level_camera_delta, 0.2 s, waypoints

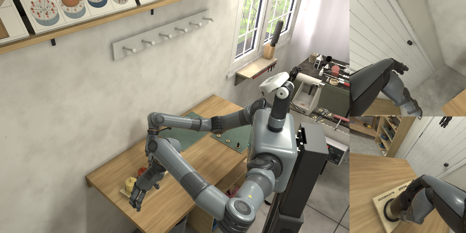R -93 1179 1189, 0 100 0, -17 0 -99, 51, tips 15 13 123, 27 80 125, 6 80 125, -14 43 56. L -97 939 747, 0 100 1, 74 -1 67, 96, tips 17 13 122, 29 -106 123, 6 -107 125, -18 -107 121. Camera 2169, 1 60 80, 100 -2 0

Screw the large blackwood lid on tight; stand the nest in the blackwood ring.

R503499500500500500485t504539490i499480497m500481494r500500500 L500500500
